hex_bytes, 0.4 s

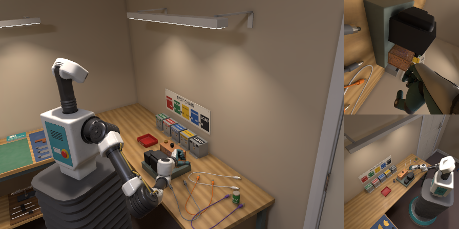R 34 863 1274, 85 33 40, -44 5 90, 13, tips 17 27 107, 18 67 108, 6 43 74, -10 40 66, -21 39 60. Base. Camera 997, -3 41 91, 100 6 0

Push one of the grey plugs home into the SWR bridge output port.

8D87977BF8F2A21AB2DD9800800800800800800800800800800800800800800800800800800
